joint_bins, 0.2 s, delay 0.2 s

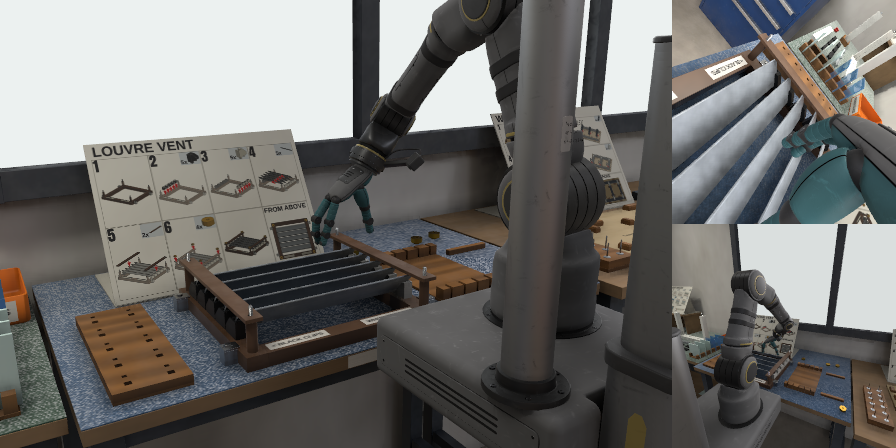R joints -6 14 -9 115 45 59 -121, 414 85 124, 5 -4 -100, -1 100 -4, 81, tips 13 -10 103, 20 89 105, 5 90 105. Torso joints 521. Base. Camera -466 625 421, 83 -49 -26, -51 -86 -1

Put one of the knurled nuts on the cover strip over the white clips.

140 137 119 116 134 126 138 160 127 131 128 128 122 128 128 124 128 128 128 128 128
